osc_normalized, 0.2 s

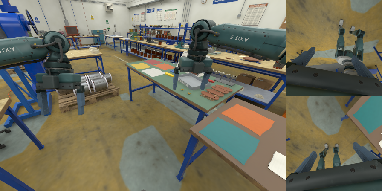R 535 -196 1221, 0 0 -100, 0 -100 0, 110. L 392 266 1207, -42 0 -91, 0 -100 0, 110. Base. Head 0 33. Camera 118 0 1445, 84 0 -54, 0 -100 0

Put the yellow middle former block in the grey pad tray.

[0.000, 0.000, 0.000, 0.000, 0.000, 0.000, -1.00, 0.000, 0.000, 0.000, 0.000, 0.000, 0.000, -1.00, 0.296, 0.185, -0.079, 0.000, 0.000]
